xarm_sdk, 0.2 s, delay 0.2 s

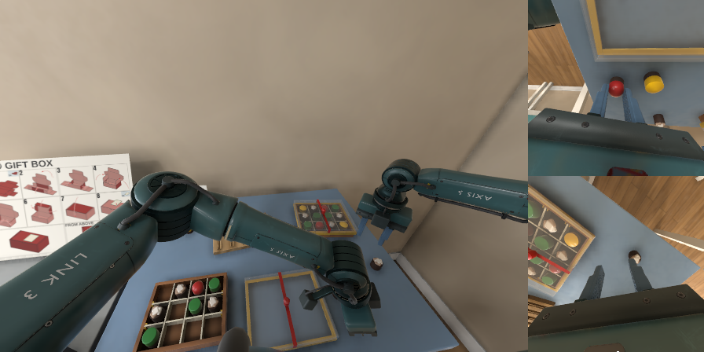R 403 -362 90, 0 0 -100, -70 -71 1, 44. L 243 -240 36, -9 -35 -93, 97 -25 0, 26. Base. Camera 118 -12 515, 83 -11 -55, -13 -99 0
right.set_servo_cartesian([402.9, -362.0, 90.0, 179.6, 0.0, -44.6])
right.set_gripper_position(340)
left.set_servo_cartesian([243.5, -239.9, 35.9, -180.0, 21.2, 75.8])
left.set_gripper_position(202)
base.move(0.0, 0.0, 0.0)

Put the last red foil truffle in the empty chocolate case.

right.set_servo_cartesian([382.1, -370.2, 89.8, 179.7, 0.0, -44.6])
left.set_servo_cartesian([245.9, -219.6, 77.6, -179.9, 21.2, 73.3])
left.set_gripper_position(177)
base.move(-0.2, 0.0, 0.0)
